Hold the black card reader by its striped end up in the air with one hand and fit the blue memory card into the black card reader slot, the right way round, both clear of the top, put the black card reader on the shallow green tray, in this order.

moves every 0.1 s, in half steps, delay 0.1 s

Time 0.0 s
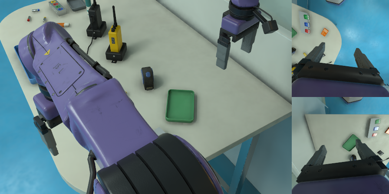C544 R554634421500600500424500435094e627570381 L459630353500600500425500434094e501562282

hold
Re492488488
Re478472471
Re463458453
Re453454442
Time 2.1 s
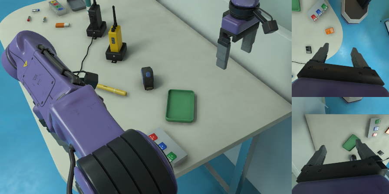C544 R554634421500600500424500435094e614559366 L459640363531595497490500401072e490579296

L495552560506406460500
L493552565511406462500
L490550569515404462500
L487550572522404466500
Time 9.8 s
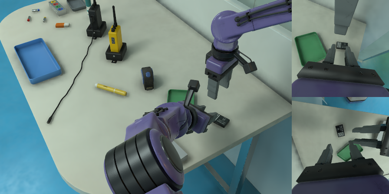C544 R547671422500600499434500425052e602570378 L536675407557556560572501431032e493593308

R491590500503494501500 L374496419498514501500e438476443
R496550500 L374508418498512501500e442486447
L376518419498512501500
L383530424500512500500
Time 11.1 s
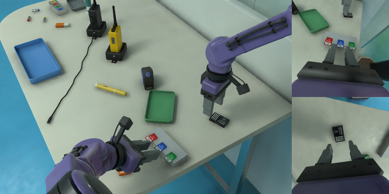C544 R546683422500600500436500423052e597575381 L499683383564557551562500422032e475595294

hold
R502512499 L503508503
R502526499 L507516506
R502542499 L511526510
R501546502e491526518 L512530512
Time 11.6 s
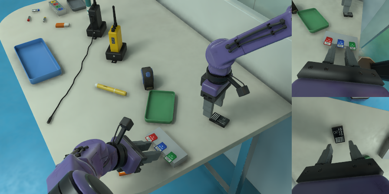C544 R546686422500600500436500423052e596577382 L500685384564558551562500422032e475597295

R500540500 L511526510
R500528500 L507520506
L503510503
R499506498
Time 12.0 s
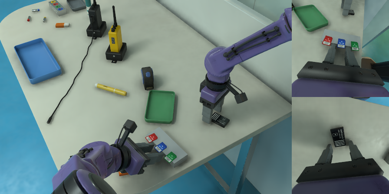C544 R546692422500600500436500423052e595580384 L501689385564558551562500422032e476600297

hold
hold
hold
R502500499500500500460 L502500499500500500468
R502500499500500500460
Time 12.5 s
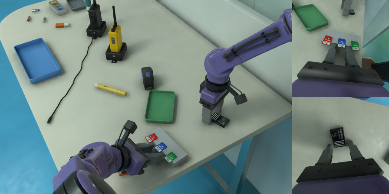C544 R546692422500600500436500423052e595580384 L501689386564558551562500422032e476600297

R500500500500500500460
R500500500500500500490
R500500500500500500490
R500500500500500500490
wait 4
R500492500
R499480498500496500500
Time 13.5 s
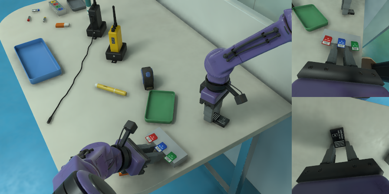C544 R546692422500600500436500423034e595580384 L501689385564557551562500422023e476600297

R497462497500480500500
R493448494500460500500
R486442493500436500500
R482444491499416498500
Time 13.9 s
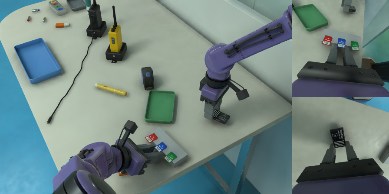C544 R545686421500600500448500415034e599577383 L501689385564557551562500422023e476600297

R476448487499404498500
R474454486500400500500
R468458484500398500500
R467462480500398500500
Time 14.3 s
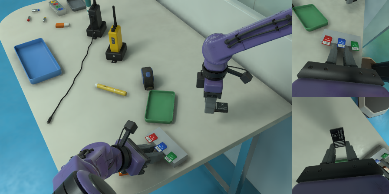C544 R541677419500600500500500400034e603577385 L501689385564557551562500422023e476600297

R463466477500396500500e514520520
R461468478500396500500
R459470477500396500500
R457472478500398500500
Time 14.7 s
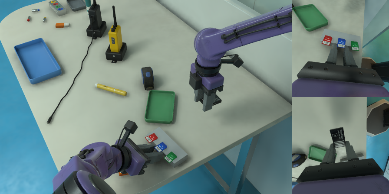C544 R535671416500600500557500418034e605580388 L501689385564557551562500422023e476600297

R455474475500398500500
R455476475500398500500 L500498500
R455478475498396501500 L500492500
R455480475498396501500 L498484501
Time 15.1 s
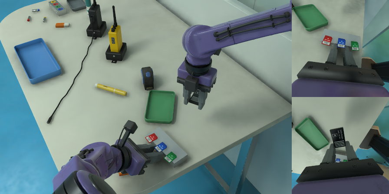C544 R527667412500600500594500465034e603584390 L501689385564557551562500422023e476600297

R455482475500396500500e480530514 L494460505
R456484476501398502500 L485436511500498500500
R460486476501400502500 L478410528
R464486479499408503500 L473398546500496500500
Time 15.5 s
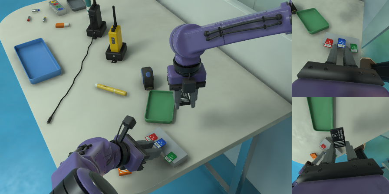C544 R520664408500600500597500525034e599588392 L500682387564558551563500422023e477595295

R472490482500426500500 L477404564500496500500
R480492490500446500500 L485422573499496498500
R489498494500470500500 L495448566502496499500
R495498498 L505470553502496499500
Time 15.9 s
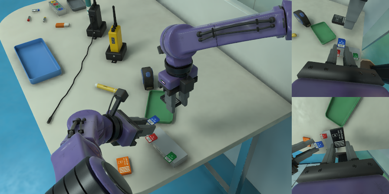C544 R515662405500600500578500563034e596591392 L496667397563558552564500423023e482593299

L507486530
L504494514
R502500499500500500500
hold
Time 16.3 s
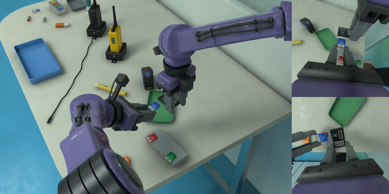C544 R515662405500600500576500565034e596591392 L497664402562557554565500424023e483594301

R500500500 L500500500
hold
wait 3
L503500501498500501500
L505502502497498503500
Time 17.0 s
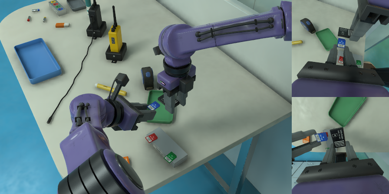C544 R515662405500600500576500565034e596591392 L497664402562557554565500424023e483594301

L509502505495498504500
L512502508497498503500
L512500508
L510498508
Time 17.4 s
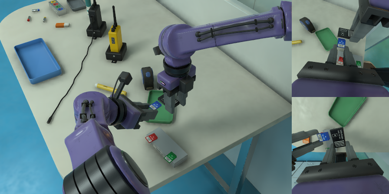C544 R515662405500600500576500565034e596591392 L499664403560559553566500425023e485593302

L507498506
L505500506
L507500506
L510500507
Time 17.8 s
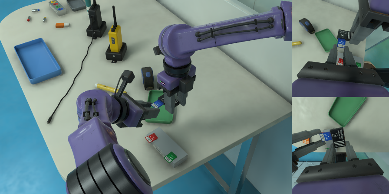C544 R515662405500600500576500565034e596591392 L500664404560559553566500425023e486593303

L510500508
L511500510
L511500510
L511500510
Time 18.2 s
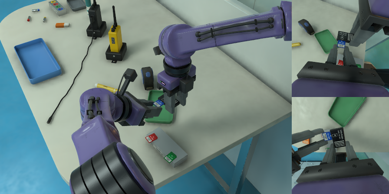C544 R515662405500600500576500565034e596591392 L502664406560559553566500425023e487594304

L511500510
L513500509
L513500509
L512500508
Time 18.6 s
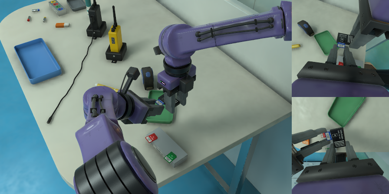C544 R515662405500600500576500565034e596591392 L503664407560559553566500425023e488594305

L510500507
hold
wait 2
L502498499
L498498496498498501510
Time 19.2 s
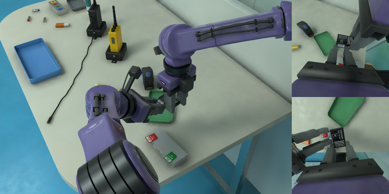C544 R515662405500600500576500565034e596591392 L504664408560559553566500425023e488595305

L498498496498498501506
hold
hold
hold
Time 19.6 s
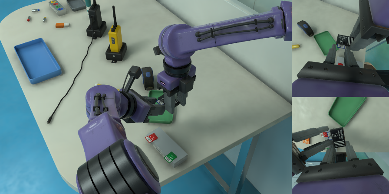C544 R515662405500600500576500565034e596591392 L504664408560560553567500426029e488594305

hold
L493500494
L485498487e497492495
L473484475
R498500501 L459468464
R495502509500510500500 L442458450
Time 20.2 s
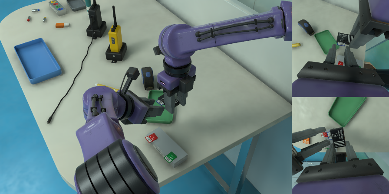C544 R515662405500600500576500565034e596591392 L501663405560560553567500426029e487591303

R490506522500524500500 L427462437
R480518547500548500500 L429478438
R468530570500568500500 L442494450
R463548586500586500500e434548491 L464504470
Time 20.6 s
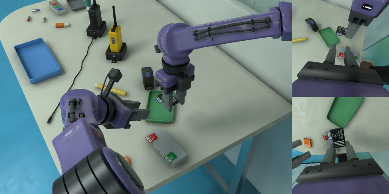C544 R513664409500600499586500551034e592593391 L490657395559560554567500426029e481587295

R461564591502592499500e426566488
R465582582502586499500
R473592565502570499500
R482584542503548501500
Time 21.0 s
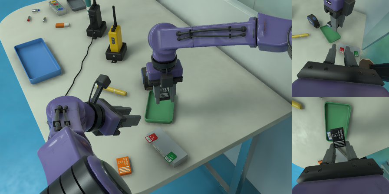C544 R507675424501600498600499503034e580605389 L486658393560560553567500426029e480587294

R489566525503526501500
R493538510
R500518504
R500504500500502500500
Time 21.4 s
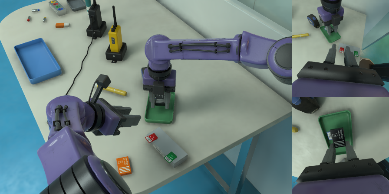C544 R505685428501600499599499487034e576612388 L486658393560560553567500426029e480587294

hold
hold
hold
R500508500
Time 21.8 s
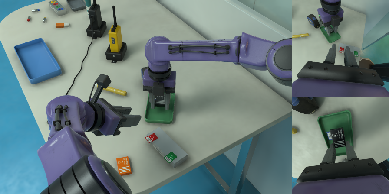C544 R505686428501600499599499486034e576612388 L486658393560560553567500426029e480587294

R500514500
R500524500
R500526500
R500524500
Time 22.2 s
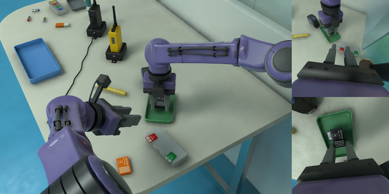C544 R505689428501600499599499487034e575614388 L486658393560560553567500426029e480587294

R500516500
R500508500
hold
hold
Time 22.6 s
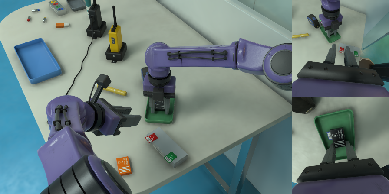C544 R505691428501600499599499487034e575615388 L486658393560560553567500426029e480587294

R500500500500500500510
R500500500500500500509
hold
hold
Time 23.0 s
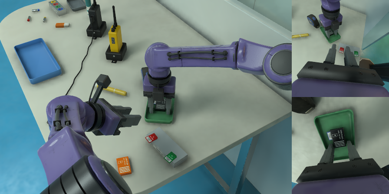C544 R505691428501600499599499487043e575615388 L486658393560560553567500426029e480587294

R502498499
R502490499
R500480500
R500456500
R500434500
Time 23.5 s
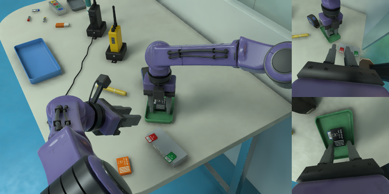C544 R505688428501600499599499486043e575613388 L486658393560560553567500426029e480587294

R500408500
R499396498
R500406500
R500430500
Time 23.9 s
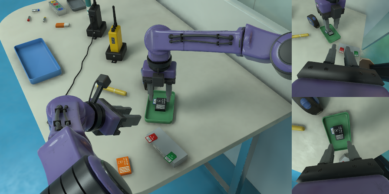C544 R505672428500600499599500487043e577606387 L486658393560560553567500426029e480587294

R500460500
hold
hold
hold
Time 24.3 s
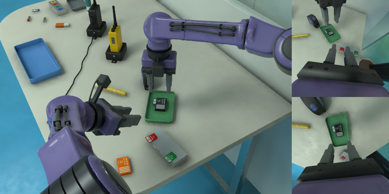C544 R505667428501600499599499487043e577604387 L486658393560560553567500426029e480587294

hold
R502500499
hold
hold
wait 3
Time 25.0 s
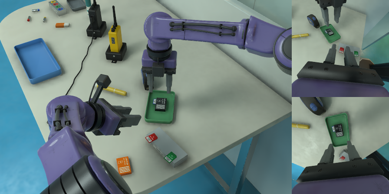C544 R505667428501600499599499487043e577604387 L486658393560560553567500426029e480587294

hold
hold
hold
hold
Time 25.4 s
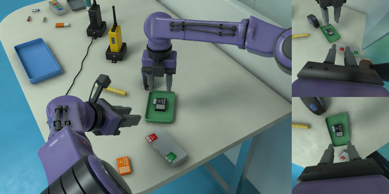C544 R505667428501600499599499487043e577604387 L486658393560560553567500426029e480587294

hold
hold
hold
hold
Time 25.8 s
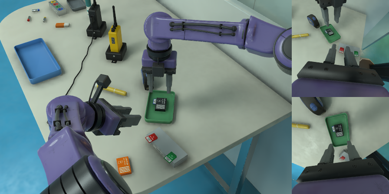C544 R505667428501600499599499487043e577604387 L486658393560560553567500426029e480587294

done
